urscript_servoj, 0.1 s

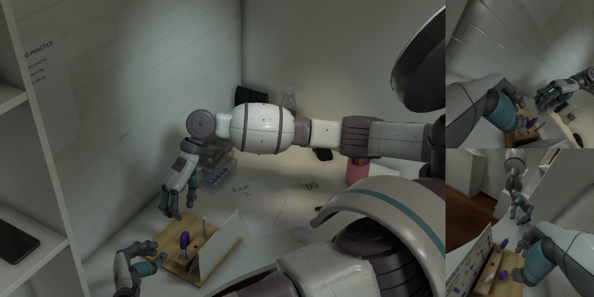R joints 69 17 -62 75 86 -73 -53, 703 96 159, -1 1 -100, -14 99 1, 36, tips 21 30 153, 34 86 154, 9 86 154. L joints 76 69 -109 103 70 25 76, 616 249 152, 16 -94 -31, -99 -17 -2, 15, tips 21 -40 153, 33 -75 155, 9 -76 155. Torso joints 551. Base. Camera -236 706 1177, 63 -51 -59, -65 -76 -3
servoj([1.2066, 0.3023, -1.0899, 1.3018, 1.4962, -1.2734, -0.9274]) # right
rq_move(177) # right
set_thumb([0.021, 0.030, 0.153]) # right
set_index([0.034, 0.086, 0.154]) # right
set_middle([0.009, 0.086, 0.154]) # right
servoj([1.3187, 1.2090, -1.9065, 1.7902, 1.2217, 0.4402, 1.3327]) # left
rq_move(223) # left
set_thumb([0.021, -0.040, 0.153]) # left
set_index([0.033, -0.075, 0.155]) # left
set_middle([0.009, -0.076, 0.155]) # left
set_torso([0.551])
set_base([0.000, 0.000, 0.0000])

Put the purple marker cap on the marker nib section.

servoj([1.1780, 0.2823, -1.0969, 1.2340, 1.4859, -1.2562, -1.0101]) # right
set_thumb([0.021, 0.029, 0.153]) # right
set_index([0.034, 0.087, 0.154]) # right
servoj([1.3195, 1.2103, -1.9060, 1.7921, 1.2215, 0.4402, 1.3321]) # left
rq_move(222) # left
set_index([0.033, -0.076, 0.155]) # left
